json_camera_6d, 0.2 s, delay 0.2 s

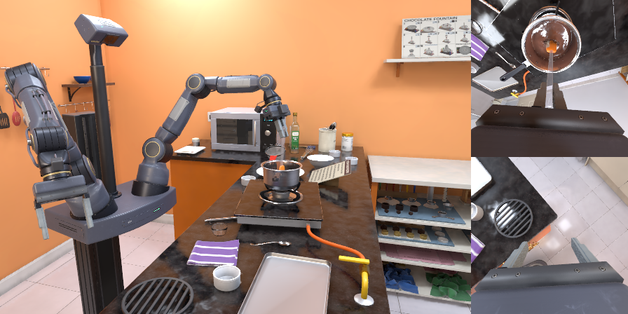R -403 173 834, 27 96 -12, -80 15 -59, 88. L 196 -91 1402, 29 95 -11, 75 -16 64, 12. Base. Camera 1430, -1 -97 -24
{"right": {"position": [-0.403, 0.173, 0.834], "rotation": [0.544, -0.248, -0.802, -0.796, 0.151, -0.586], "gripper": 0.088}, "left": {"position": [0.196, -0.091, 1.402], "rotation": [-0.591, 0.268, 0.761, 0.751, -0.161, 0.640], "gripper": 0.012}, "base": [0.000, 0.000, 0.000]}

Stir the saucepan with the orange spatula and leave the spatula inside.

{"right": {"position": [-0.405, 0.171, 0.835], "rotation": [0.543, -0.249, -0.802, -0.796, 0.151, -0.586], "gripper": 0.088}, "left": {"position": [0.159, -0.098, 1.426], "rotation": [-0.590, 0.273, 0.760, 0.750, -0.164, 0.641], "gripper": 0.000}, "base": [0.000, 0.000, 0.000]}
